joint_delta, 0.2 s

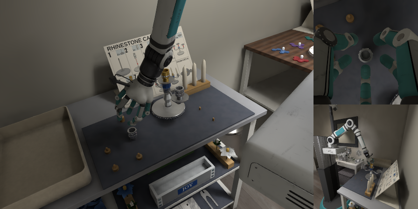R joints -1 48 108 83 27 11, 625 125 966, 30 46 -84, 12 -89 -45, 50, tips 0 -33 147, 31 -10 147, 20 26 146, -20 26 146, -31 -10 146. Torso joints 859. Base. Camera 85 414 1437, 63 -50 -59, -68 -73 -10

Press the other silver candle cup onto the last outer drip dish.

R483505482392465624501t500500500i500500500m500500500r500500500l500500500 B500500500
